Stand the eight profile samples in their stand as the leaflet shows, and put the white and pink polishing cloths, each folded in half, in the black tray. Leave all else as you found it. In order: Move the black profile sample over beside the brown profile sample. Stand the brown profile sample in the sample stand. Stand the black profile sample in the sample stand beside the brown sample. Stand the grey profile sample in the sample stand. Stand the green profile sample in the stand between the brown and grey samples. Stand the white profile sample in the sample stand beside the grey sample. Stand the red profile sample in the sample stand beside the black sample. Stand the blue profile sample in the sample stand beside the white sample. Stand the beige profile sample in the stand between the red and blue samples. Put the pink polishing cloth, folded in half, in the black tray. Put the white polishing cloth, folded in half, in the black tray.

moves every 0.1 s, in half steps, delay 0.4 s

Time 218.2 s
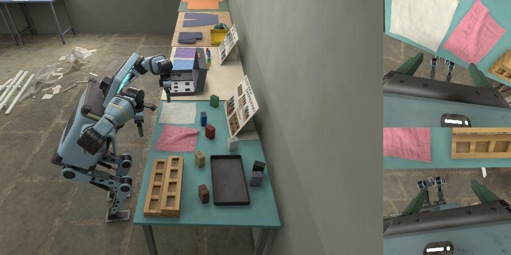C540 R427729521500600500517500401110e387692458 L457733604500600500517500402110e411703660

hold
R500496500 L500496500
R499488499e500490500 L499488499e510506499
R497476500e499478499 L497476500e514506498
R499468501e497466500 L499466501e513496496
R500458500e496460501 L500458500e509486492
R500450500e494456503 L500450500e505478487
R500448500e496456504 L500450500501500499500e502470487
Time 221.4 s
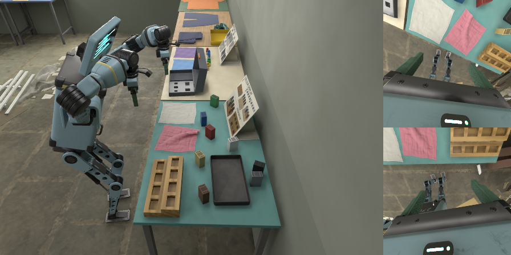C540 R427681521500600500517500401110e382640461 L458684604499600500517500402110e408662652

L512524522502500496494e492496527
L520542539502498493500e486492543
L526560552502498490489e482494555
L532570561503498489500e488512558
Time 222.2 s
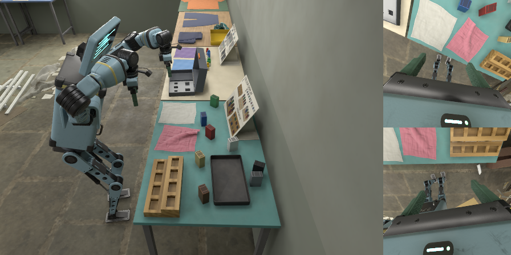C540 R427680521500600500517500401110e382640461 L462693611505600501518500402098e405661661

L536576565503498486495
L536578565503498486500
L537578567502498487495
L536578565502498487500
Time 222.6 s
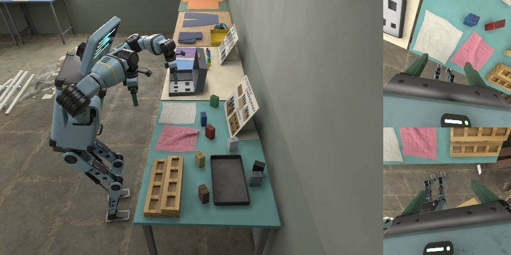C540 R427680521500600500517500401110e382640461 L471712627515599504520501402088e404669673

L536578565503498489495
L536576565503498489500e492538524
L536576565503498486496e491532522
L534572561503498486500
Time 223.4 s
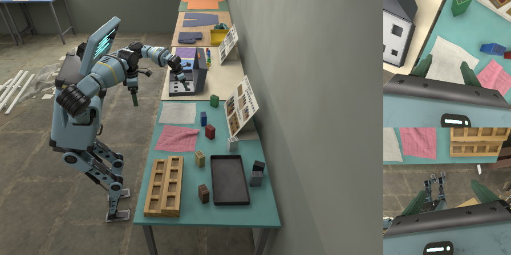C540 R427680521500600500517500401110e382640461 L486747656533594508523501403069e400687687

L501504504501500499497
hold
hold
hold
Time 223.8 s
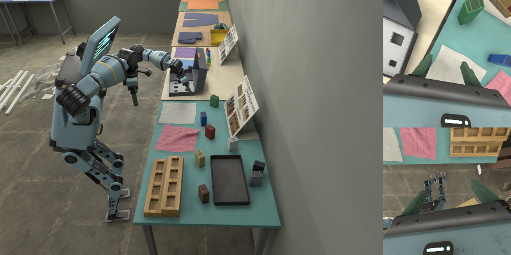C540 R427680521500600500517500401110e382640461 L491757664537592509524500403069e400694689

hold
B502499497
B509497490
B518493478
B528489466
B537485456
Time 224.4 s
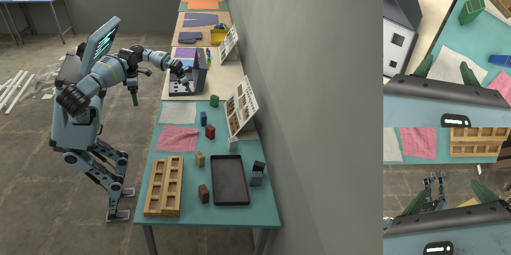C540 R427680521500600500517500401110e382640461 L491757664538592510524501403066e400694689

B545482447
B551479440
B555476434
B559474429
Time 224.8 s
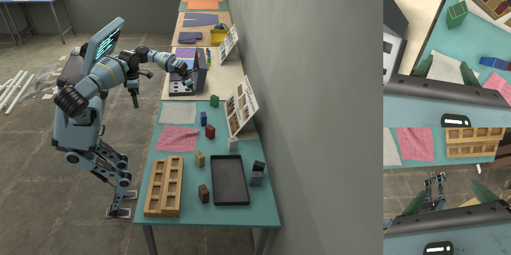C540 R429680516501600500512499401110e383640457 L500756656539592508520500402066e414694683

B561474426
B561474426
B560473427
B558474430
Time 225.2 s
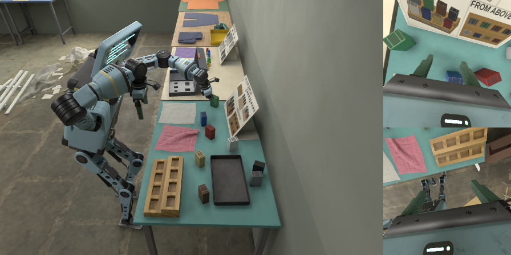C540 R441680492500600500493500400110e384640443 L538757615539592500500500400066e455694661

B554477434
B549479440
B542482448
B535486458
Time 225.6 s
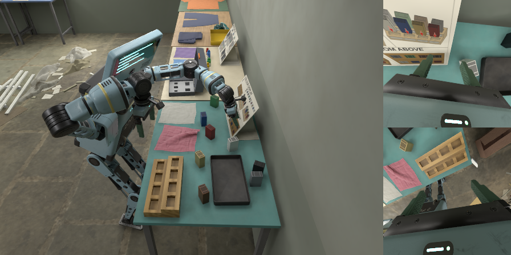C540 R449680461500600500470500404110e381640427 L570757559538592492478500403066e500694622

B526490468
B517493479
B508497491
hold
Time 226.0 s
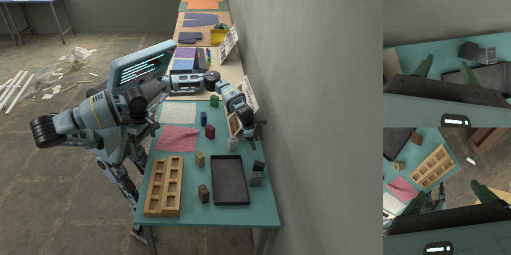C540 R449680434500600500453500412110e376640414 L586757509536592485460501408066e529694584

hold
hold
hold
hold
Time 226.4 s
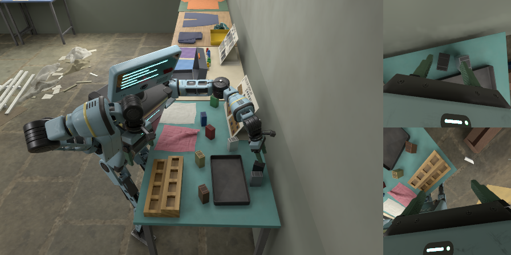C540 R448680424500600500447500415110e374640409 L590757489535592483454501411066e538694569

hold
hold
L503514503
L506534503500498500493
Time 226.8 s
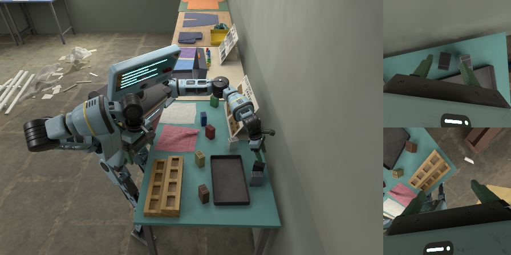C540 R447680426500600500447500415110e374640410 L590757491535592482454500411066e538694570

L510558505
L513570505500498500500
L508574503
L504568502e498530489
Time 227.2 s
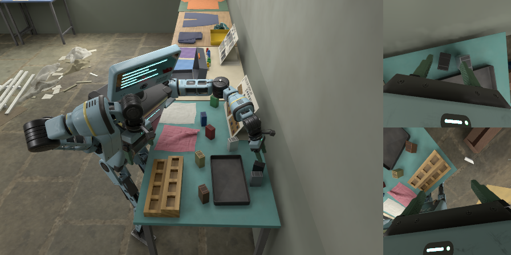C540 R447680425500600500447500415110e374640410 L590758491535592482454500411066e538695569

L501554501
L500538500
L500520500
hold
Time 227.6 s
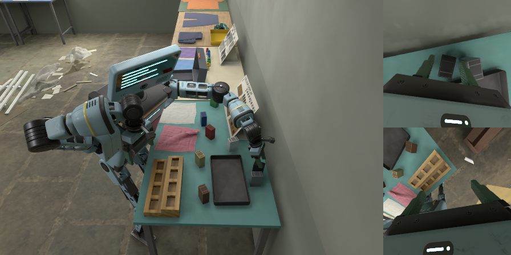C540 R447680425500600500447500415110e374640410 L592772491535592483455500411059e538703567

hold
L499500499500500500460
L500500500500500500460
L500500500500500500460
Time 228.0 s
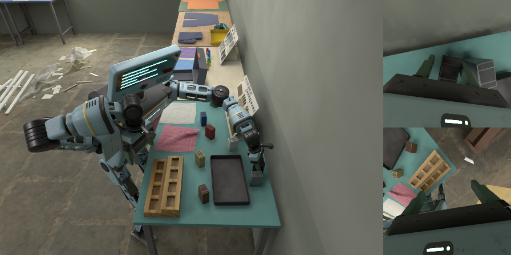C540 R447680425500600500447500415110e374640410 L592781491535592483455500411059e537707566

L500500500500498500460
L500500500500500500490
L500500500500500500490
L500500500500500500490
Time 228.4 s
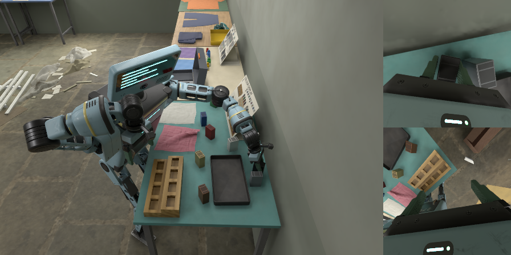C540 R447680425500600500447500415110e374640410 L592781491535592483455500411037e537707566

L500500500
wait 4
L500482500
L500462500
L500432500
L497412500e502452514
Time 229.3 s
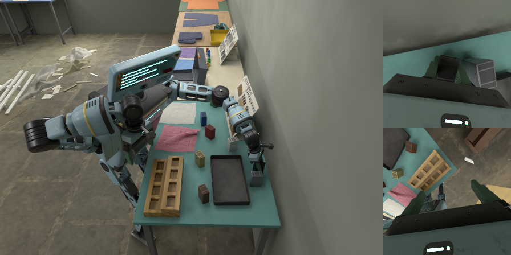C540 R447680425500600500447500415110e374640410 L592781491535592483455500410037e537707566

L497396500e501444513
L493396498e498448513
L469410485499508501500e498456510
L439434469500516500500e498464504
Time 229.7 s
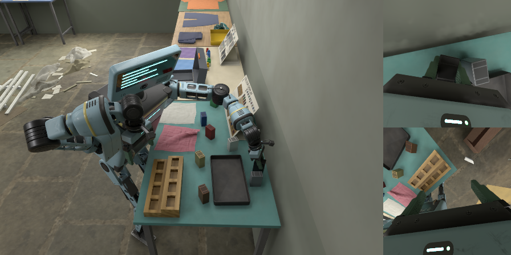C540 R447680425500600500447500415110e374640410 L592773491535592483455500410037e538703567

L418466459500522500500e499478501
L403496454501526501500e499492496
L400508451500528500500e499496490
L400510451500528500500e499500484
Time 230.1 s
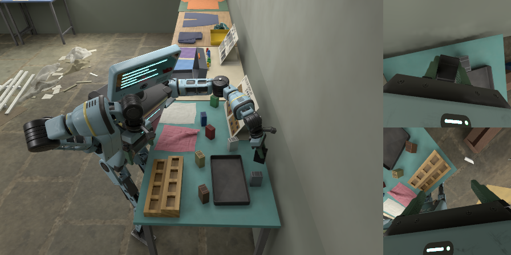C540 R447680425500600500447500415110e374640410 L589751490534592482453500412037e538692570

L399510452500528503500e498500477
L397508451500528503500e497498470
L397506451500528500500e496498466
L396512452500528500500e495502459
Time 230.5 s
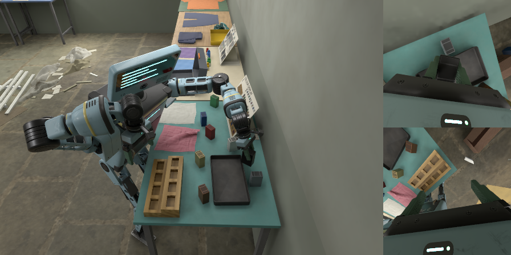C540 R447680425500600500447500415110e374640410 L569748480531592476438500422037e537689570

L400508451500526500500e492500456
L399510452500526500500e489502447
L397508451500528500500e487502444
L397510454501528501500e484506441
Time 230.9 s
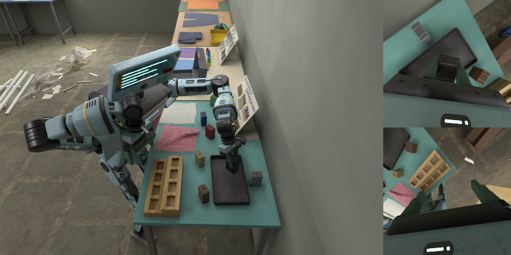C540 R447680425500600500447500415110e374640410 L546750470524592470423500437037e537689563

L397508454499528501500e481504441
L397510454499528501500e478506441
L399508452500528500500e471506434
L397508451500526500500e467506432
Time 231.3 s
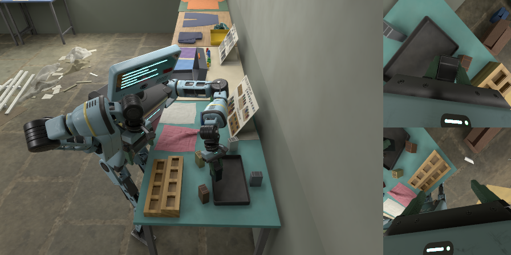C540 R447680425500600500447500415110e374640410 L524752459518592466411500454037e534689552

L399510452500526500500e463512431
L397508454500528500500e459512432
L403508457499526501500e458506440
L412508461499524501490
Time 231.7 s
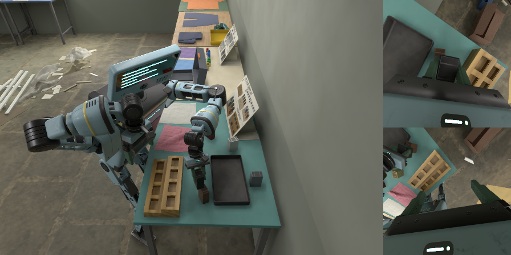C540 R447680425500600500447500415110e374640410 L501754449510592463404500474037e529690538

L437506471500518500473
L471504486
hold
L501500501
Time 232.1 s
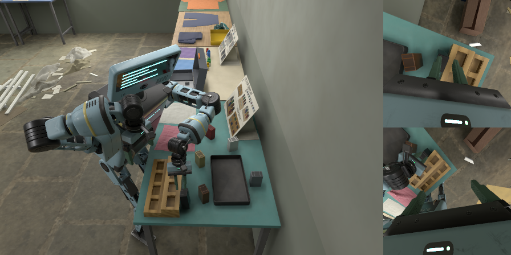C540 R447680425500600500447500415110e374640410 L481755440503592462400500491027e521692524

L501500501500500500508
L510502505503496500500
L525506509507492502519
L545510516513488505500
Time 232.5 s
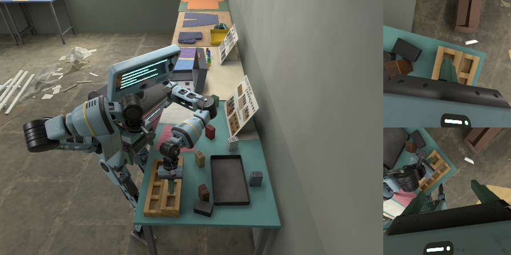C540 R447680425500600500447500415110e374640410 L470756435499592461400500501000e516693518

L560514524517482506514
L571514530520478506500
L575516531521476505515
L578516531522476504500e513500518
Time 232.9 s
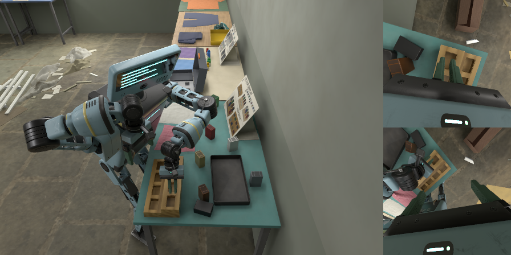C540 R447680425500600500447500415110e374640410 L473757436500593464400499498019e517693519

L578516531522478504514e509498513
L575514531522478504500
L568514530521478502506
L554512523517484501500
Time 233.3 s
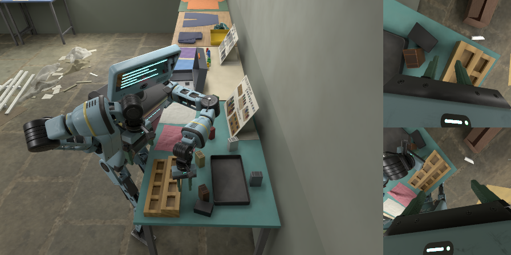C540 R447680425500600500447500415110e374640410 L485760441500597475401496485040e521695524

L540508517513488499500
L522504509
L507502502503498500500
hold
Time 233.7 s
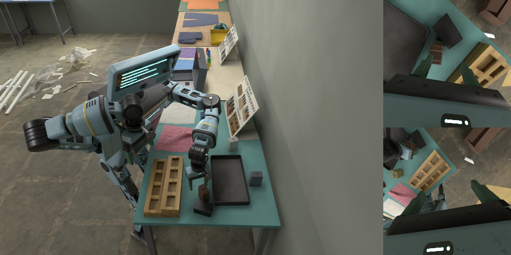C540 R447680425500600500447500415110e374640410 L504764449500600494406498466067e523696526

hold
L503514500499500499492
L506532503
L504550504
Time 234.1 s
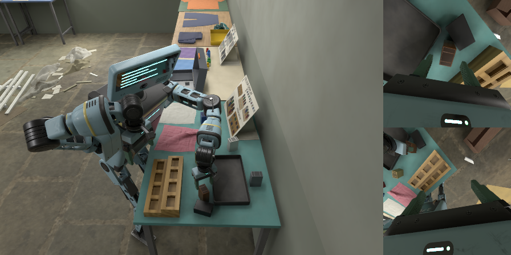C540 R447680425500600500447500415110e374640410 L509765451500600500408500460067e523697527

L501560501e496528493
L500552500
L500538500
L500520500
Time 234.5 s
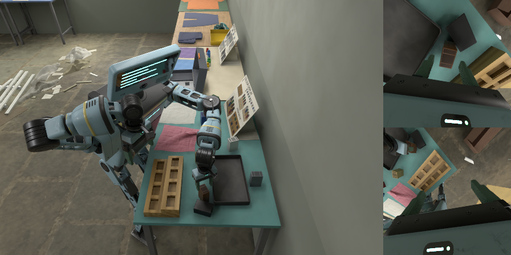C540 R447680425500600500447500415110e374640410 L510768451500600500408500461059e523699527

L500506500
hold
L500500500501500499460
L500500500501500499460
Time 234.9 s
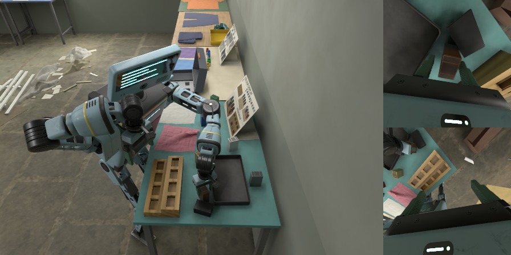C540 R447680425500600500447500415110e374640410 L510779452500600500408500460059e522704526

L500500500500500500460
L500500500500500500461
hold
hold
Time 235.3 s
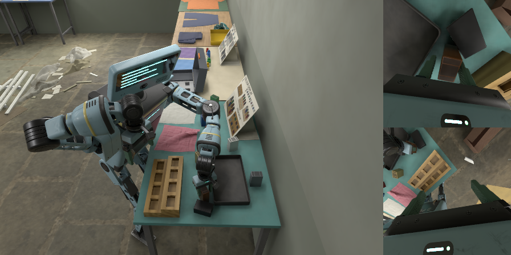C540 R447680425500600500447500415110e374640410 L510780452501600500408501461045e522705526

hold
L500484500
L500466500
L496444501
L486426502500502500500
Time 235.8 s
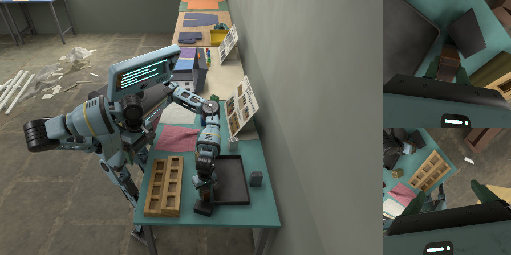C540 R447680425500600500447500415110e374640410 L510780452501600500408501460037e522705525

L466418504499510501500e504448507
L446424509500518503500
L426436514501524501500
L413452515501528501500
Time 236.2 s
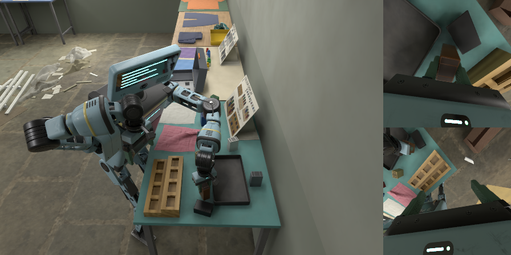C540 R447680425500600500447500415110e374640410 L509771452501600500408501461037e523701526

L406474516500528500500
L404494517500528500500e484488480
L410510515501528501500e481496477
L422518512501526501500e482504478
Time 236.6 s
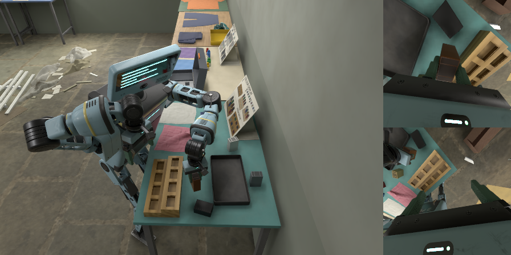C540 R447680425500600500447500415110e374640410 L496756454500600499403500475037e523691527

L442518510499518501500
L461516508500512500500
L481506504
hold
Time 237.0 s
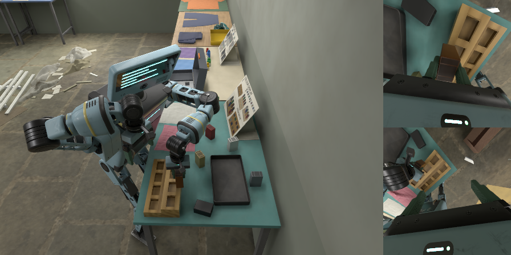C540 R447680425500600500447500415110e374640410 L476755458500600500400500496037e519689523

hold
hold
L497504500500502503500
L496510498
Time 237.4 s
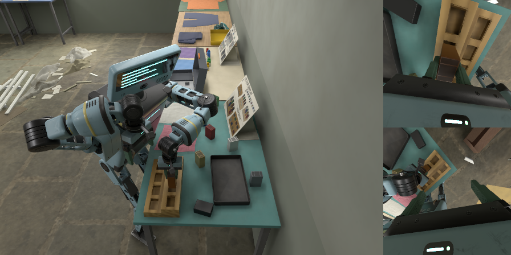C540 R447680425500600500447500415110e374640410 L469757459500600500400500503037e517690520

L496516498
L499518499
L500512500
hold
hold
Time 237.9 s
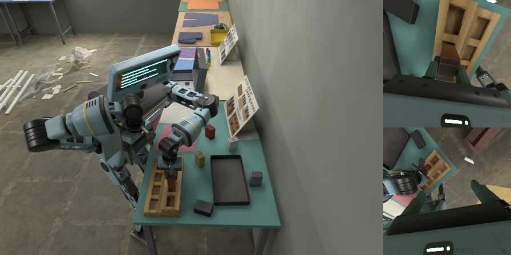C540 R447680425500600500447500415110e374640410 L469759459498600500400498504037e517691519

L500500500
hold
L500504500
L501506501499502499500
L501508501
L500510500
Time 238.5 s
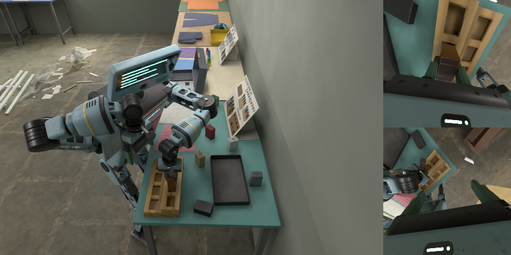C540 R447680425500600500447500415110e374640410 L468761459498600500400498504037e517693519

L500512500
L500510500
L500510500
L500510500
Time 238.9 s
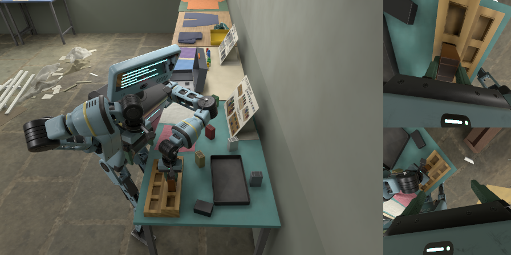C540 R447680425500600500447500415110e374640410 L469763459499600499400499505037e517693519

L500510500
L500512500
L500512500
L500510500
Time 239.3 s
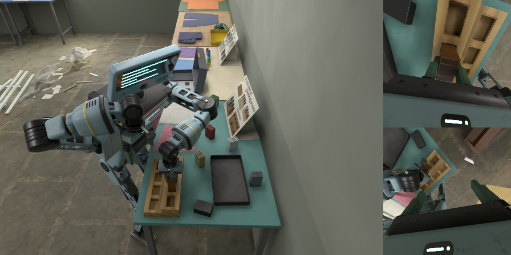C540 R447680425500600500447500415110e374640410 L469765459499600499400499505037e517695519

L500508500
hold
L500500500
hold
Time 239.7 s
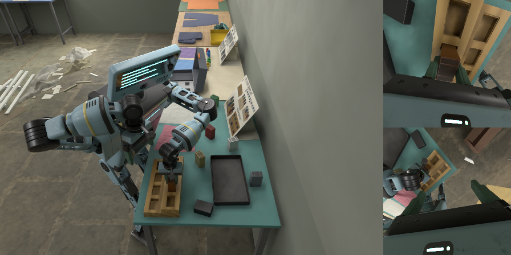C540 R447680425500600500447500415110e374640410 L469768459499600499400499505037e517696519

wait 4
L500500500500500500516
hold
hold
hold
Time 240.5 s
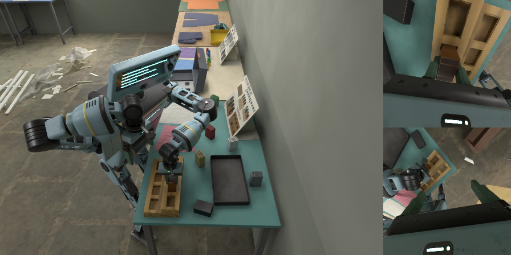C540 R447680425500600500447500415110e374640410 L468768459499600499400499505037e517697519

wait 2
L500484500
L500464500
L503438500
L506422500500498500500
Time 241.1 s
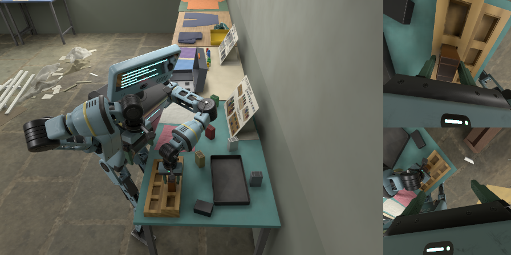C540 R447680425500600500447500415110e374640410 L468768459499600499400499505053e517697519

L520428504499494499500
L538448506499486499500
L559474508499476496500e520476531
L573496509498470491503e521484532
